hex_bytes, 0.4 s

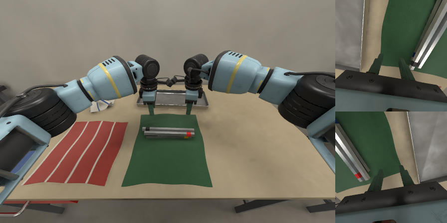R 103 365 410, -1 100 0, 17 0 99, 44. L -74 365 405, 0 100 0, 0 0 -100, 44. Base. Head 0 43. Camera 1288, 0 68 73, 100 0 0

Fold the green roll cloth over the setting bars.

8A483682D7FE7FD6219A57B175F81C80B80080F9AF800800800800800
